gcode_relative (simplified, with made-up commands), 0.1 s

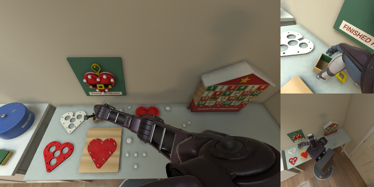R 577 47 825, 5 34 -94, 99 -17 0, 68, tips 13 -1 105, 20 80 105, 5 80 105, -8 34 55, -18 33 50. Base. Head -26 52. Camera 119 -34 1522, 56 -27 -79, -44 -90 0

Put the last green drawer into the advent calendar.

G91 G1 X0.1 Y-0.3 Z-2.7 A0.0 B0.0 C0.0 S62.7
M100 (index) 0.0 -2.0 0.0
M100 (middle) 0.0 -1.0 0.0
